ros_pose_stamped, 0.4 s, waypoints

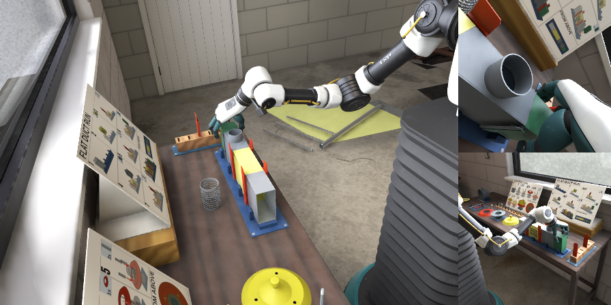R 509 -506 882, -5 -34 -94, 99 -14 0, 67, tips 15 5 124, 23 88 125, 6 88 126, -10 40 64, -21 39 58. Base. Camera 809 524 1521, -23 -80 -56, -94 34 -10
pose: {position: {x: 0.5087, y: -0.5062, z: 0.8821}, orientation: {x: 0.743, y: 0.646, z: -0.131, w: 0.113}}
gripper: {position: 0.0674}
thumb: {thumb_x: 0.0152, thumb_y: 0.0055, thumb_z: 0.1243}
index: {index_x: 0.0234, index_y: 0.0879, index_z: 0.1255}
middle: {middle_x: 0.0059, middle_y: 0.0880, middle_z: 0.1256}
ring: {ring_x: -0.0098, ring_y: 0.0404, ring_z: 0.0639}
little: {little_x: -0.0213, little_y: 0.0390, little_z: 0.0577}
base: {forward: 0.0000, left: 0.0000, turn_left: 0.000}

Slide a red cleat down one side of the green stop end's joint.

pose: {position: {x: 0.5087, y: -0.5056, z: 0.9193}, orientation: {x: 0.741, y: 0.649, z: -0.126, w: 0.113}}
gripper: {position: 0.0671}
thumb: {thumb_x: 0.0154, thumb_y: 0.0058, thumb_z: 0.1243}
index: {index_x: 0.0234, index_y: 0.0878, index_z: 0.1255}
middle: {middle_x: 0.0059, middle_y: 0.0887, middle_z: 0.1256}
ring: {ring_x: -0.0098, ring_y: 0.0404, ring_z: 0.0659}
little: {little_x: -0.0213, little_y: 0.0390, little_z: 0.0589}
